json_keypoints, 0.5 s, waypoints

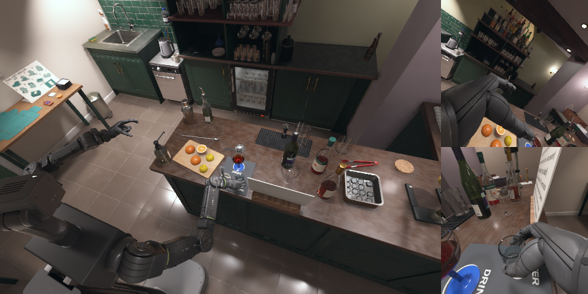R 653 -347 59, 74 -4 -68, -11 -99 -7, 39, tips 12 13 105, 20 63 105, 6 66 105, -9 36 47, -18 35 43. L 549 163 446, 33 -92 -21, -94 -33 -3, 80, tips 13 7 104, 20 -85 105, 5 -85 105, -8 -34 55, -18 -33 50. Base. Camera 100 -572 1141, 54 31 -79, 38 -92 -10
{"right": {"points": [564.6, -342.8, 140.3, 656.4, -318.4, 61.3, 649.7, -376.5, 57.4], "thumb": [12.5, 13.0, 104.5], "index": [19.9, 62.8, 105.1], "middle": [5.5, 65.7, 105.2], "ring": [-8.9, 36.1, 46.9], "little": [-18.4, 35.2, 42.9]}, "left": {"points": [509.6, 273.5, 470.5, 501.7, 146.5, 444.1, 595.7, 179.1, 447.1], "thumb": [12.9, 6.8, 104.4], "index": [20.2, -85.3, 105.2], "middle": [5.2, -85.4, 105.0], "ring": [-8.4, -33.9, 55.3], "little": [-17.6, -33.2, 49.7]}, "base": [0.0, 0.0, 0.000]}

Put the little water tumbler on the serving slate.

{"right": {"points": [564.7, -343.1, 140.6, 657.0, -313.1, 61.9, 649.1, -382.4, 57.2], "thumb": [12.7, 5.3, 104.5], "index": [20.0, 71.3, 105.1], "middle": [5.6, 73.2, 105.3], "ring": [-9.1, 36.3, 46.8], "little": [-18.0, 34.8, 43.3]}, "left": {"points": [509.6, 272.5, 470.8, 501.9, 145.7, 444.0, 595.7, 178.2, 447.3], "thumb": [13.0, 6.7, 104.7], "index": [20.1, -85.3, 105.2], "middle": [5.1, -85.2, 105.8], "ring": [-8.4, -33.7, 54.9], "little": [-17.8, -33.1, 49.5]}, "base": [-0.1, 0.4, 0.000]}
